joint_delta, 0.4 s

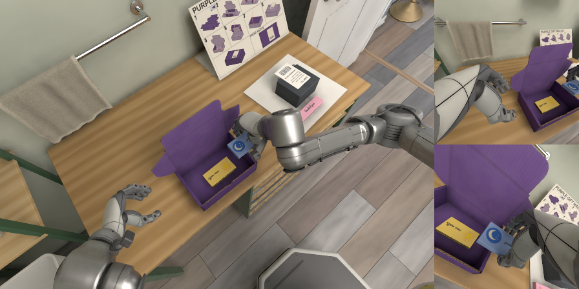R joints 45 35 -52 118 24 -95 69, 625 -106 926, 0 0 -100, 100 0 0, 54, tips 13 17 134, 25 86 135, 6 87 135, -11 86 131. L joints 35 70 -37 122 64 -47 65, 624 234 1004, -4 -57 -82, -100 7 0, 49, tips 13 -18 134, 25 -83 135, 7 -84 135, -11 -85 132. Torso joints 734. Base. Camera 365 145 1627, 40 -21 -89, -62 -78 -9

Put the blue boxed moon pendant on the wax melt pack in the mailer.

R550381444403460486546485t501515498i500492499m500496500r500498500 L499500500501499501501500t500500500i500500500m500500500 B500500500
